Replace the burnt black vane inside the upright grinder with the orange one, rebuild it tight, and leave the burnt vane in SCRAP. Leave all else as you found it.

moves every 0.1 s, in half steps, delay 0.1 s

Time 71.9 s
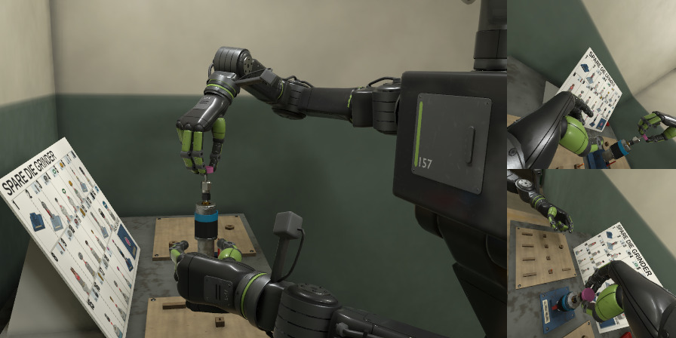C511 R475546472500600500442500419020t515528624i523563625m506562625r490543556l478541551e522519556 L480564410483500599599500517024t515481624i515426625m507457574r490460566l479461559e582571338

hold
R502492499
R502492499
R504492499
hold
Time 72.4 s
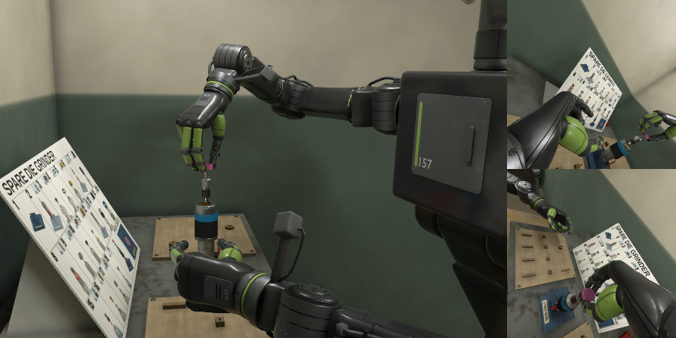C511 R475544472500600500442500419020t515528624i523563625m506562625r490543556l478541551e522519556 L480564410483500599599500517024t515481624i515426625m507457574r490460566l479461559e582571338

hold
R503476501
R500460511500502500500
R488472546500510500500
R478492584500520500500
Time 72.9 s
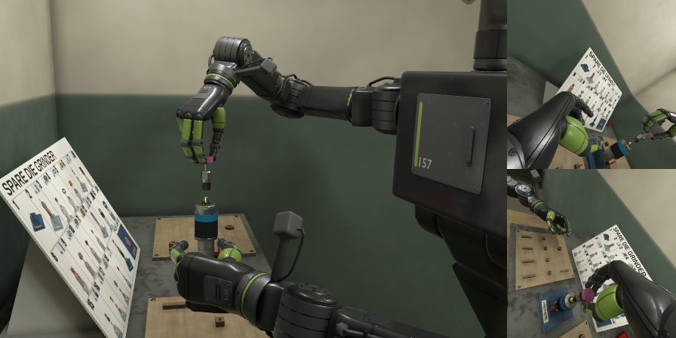C511 R475540473500600500441500419020t515528624i523563625m506562625r490543556l478541551e522518556 L480564410483500599599500517024t515481624i515426625m507457574r490460566l479461559e582571338

R473506605500526500500
R473510610500528500500
R472512608502526499500
R471510606503526501500
R473510605501526502500
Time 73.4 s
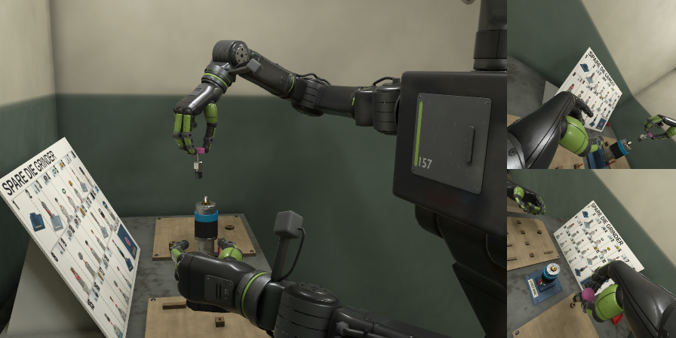C511 R467541501500600499425500434020t515528624i523563625m506562625r490543556l478541551e537517566 L480564410483500599599500517024t515481624i515426625m507457574r490460566l479461559e582571338

R473512605500526500500
R475522600502526499500
R478532591503526501500
R482548578501518502500
R486564566501508502500e516504509
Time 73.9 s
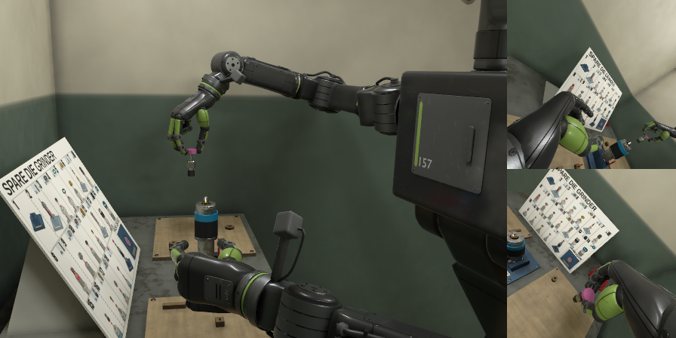C511 R459548529500600500411500455020t515528624i523563625m506562625r490543556l478541551e548516570 L480564410483500599599500517024t515481624i515426625m507457574r490460566l479461559e582571338

R488582552t500513496
R491592542
R494596535
R496590527
R498570516
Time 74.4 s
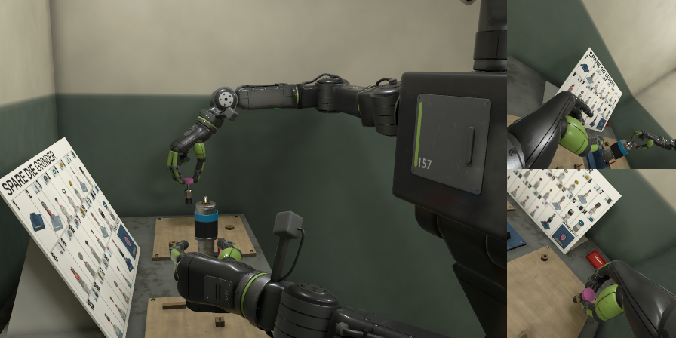C511 R455571544500600500409500458020t515528624i523563625m506562625r490543556l478541551e550516571 L480564410483500599599500517024t515481624i515426625m507457574r490460566l479461559e582571338

R502546506
R504520499
hold
hold
R502496499
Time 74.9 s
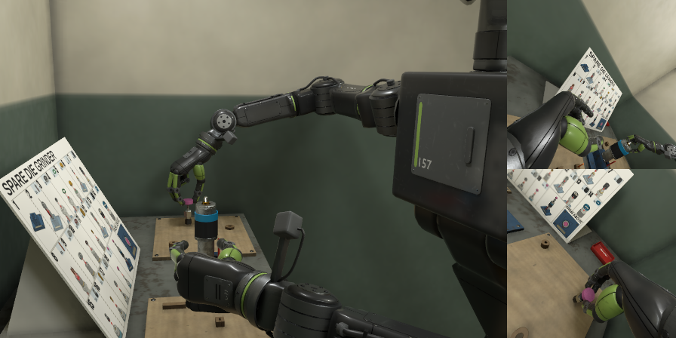C511 R455583546500600500409500458020t515528624i523563625m506562625r490543556l478541551e548517570 L480564410483500599599500517024t515481624i515426625m507457574r490460566l479461559e582571338

hold
R502500499
R504502499
R504502499
R502502499
R502504499
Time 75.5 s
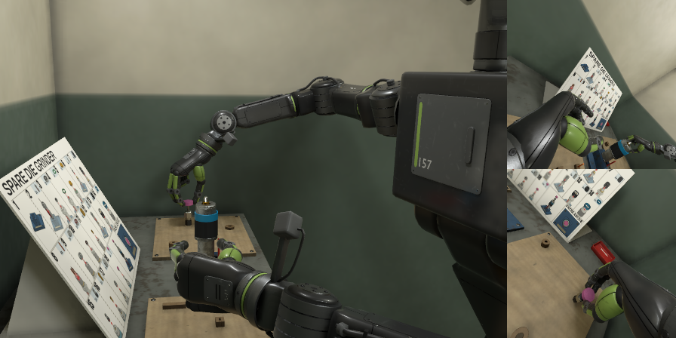C511 R455584546500600500409500458020t515528624i523563625m506562625r490543556l478541551e548517570 L480564410483500599599500517024t515481624i515426625m507457574r490460566l479461559e582571338

R503504497
R504496499
R502496499
hold
hold
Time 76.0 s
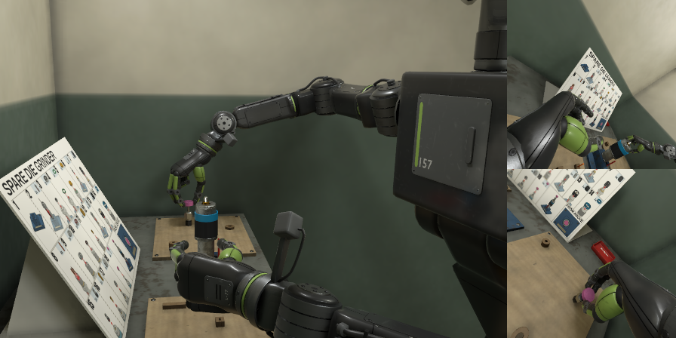C511 R455584546500600500409500458019t515528624i523563625m506562625r490543556l478541551e548517570 L480564410483500599599500517024t515481624i515426625m507457574r490460566l479461559e582571338

hold
hold
R503496497
Rt501510498i500495499m500496498
Rt500503500i500498500m500499500
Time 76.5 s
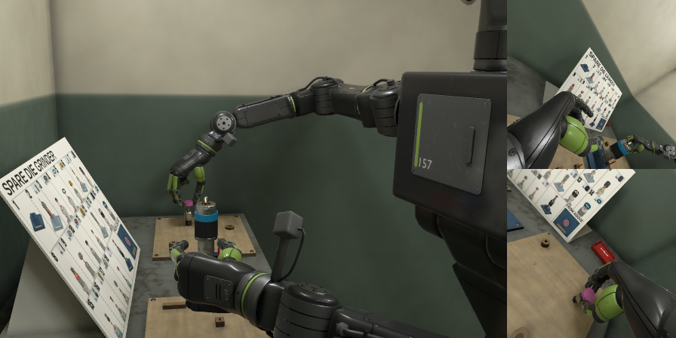C511 R455584546500600500409500458019t515528624i523563625m506562625r490543556l478541551e548517570 L480564410483500599599500517024t515481624i515426625m507457574r490460566l479461559e582571338

Rt500499500i500501500m500501500
Rt500497500i499503500m500503500
Rt500495500i500505500m500505500
Rt500491500i500510500m500512500r500498504l500500503
Rt500494500m500509500r500499503l500499503
